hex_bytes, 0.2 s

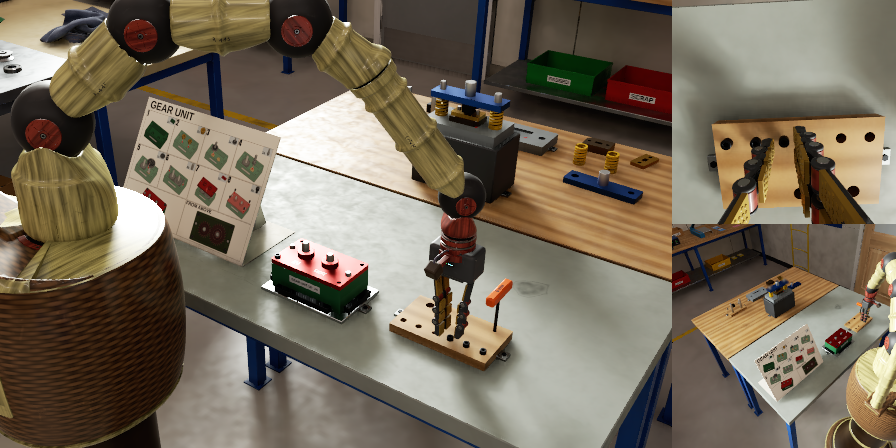R 220 925 1226, 1 100 0, -81 1 59, 22. Base. Camera 981, 0 50 87, 100 0 0

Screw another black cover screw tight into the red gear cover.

7FD7FE852800800800D54800800800
